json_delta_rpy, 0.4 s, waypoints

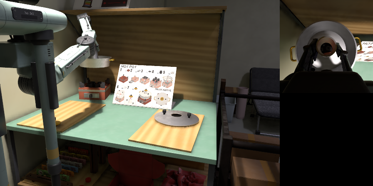R 974 85 1134, 57 -1 -82, -3 -100 -1, 50. Base. Camera -589 -667 1242, 94 24 -25, 25 -97 1

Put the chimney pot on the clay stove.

{"arm": {"position": {"x": 36.1, "y": 21.3, "z": -78.9}, "rotation": {"roll": -0.3, "pitch": 0.0, "yaw": -3.2}, "grip": 0.33}, "base": {"forward": 0.1, "left": 0.0, "turn_left": 0.0}}
